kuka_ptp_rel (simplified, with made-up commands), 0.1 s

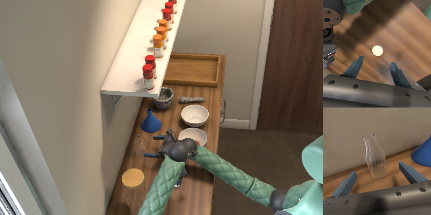R joints 26 -3 -25 88 -162 40 -10, 934 129 69, 79 53 -31, 56 -83 0, 110. L joints 45 39 -52 119 -129 103 132, 691 150 101, 21 -2 -98, -93 31 -20, 70. Torso joints 804. Camera -204 731 1511, 63 -38 -68, -57 -82 -7

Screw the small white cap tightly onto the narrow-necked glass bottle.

R: PTP_REL {A1 1.33, A2 -0.72, A3 -0.09, A4 -2.62, A5 0.14, A6 -1.13, A7 -0.28}
L: PTP_REL {A1 1.15, A2 -0.42, A3 -2.17, A4 -2.90, A5 2.66, A6 -0.49, A7 0.30}
SET_torso({t1 -1.5})
